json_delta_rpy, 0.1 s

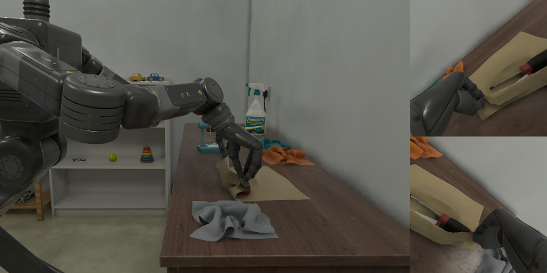R 567 -168 862, 0 0 -100, 100 -1 0, 0, tips 14 39 125, 19 47 124, 3 50 126, -13 47 122, -28 49 110. L 553 65 859, 0 0 -100, -100 -2 0, 0, tips 15 -34 125, 21 -48 125, 5 -49 126, -13 -47 122, -27 -49 109. Base. Camera 429 -964 1108, 5 98 -18, 100 -4 1

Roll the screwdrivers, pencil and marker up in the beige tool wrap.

{"right": {"position": {"x": 1.7, "y": -0.2, "z": 0.2}}, "left": {"position": {"x": 4.8, "y": 0.4, "z": 0.4}, "rotation": {"roll": 0.0, "pitch": 0.0, "yaw": -0.2}}}
